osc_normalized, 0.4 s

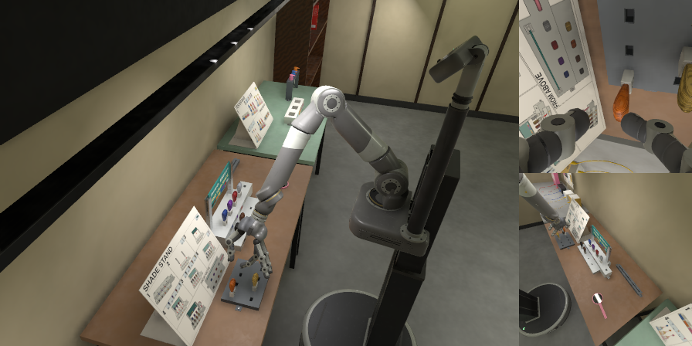R 514 391 996, 20 55 -81, -97 1 -23, 28, tips 0 -27 176, 30 124 157, 0 25 178, -30 125 157. Base. Camera 76 1270 2100, 31 -75 -58, -92 -40 3

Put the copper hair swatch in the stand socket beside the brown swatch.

[-0.057, 0.322, -0.160, -0.021, -0.008, 0.001, 0.63, 0.000, 0.000, 0.000, 0.000, 0.000, 0.000, 0.000, 0.000, 0.000, 0.000, 0.000, 0.000, 0.000, 0.000, 0.000]
